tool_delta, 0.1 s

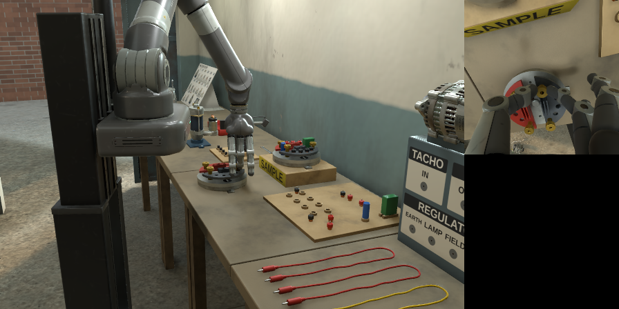R 21 472 1465, 1 100 -1, 7 -1 -100, 15, tips 0 -20 174, 30 95 176, 0 19 177, -30 95 176. Base. Camera 1353, 0 29 96, 100 1 0

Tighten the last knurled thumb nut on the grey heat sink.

R500500500500500500485t500529485i500500500m500457475r500500500 B500500500
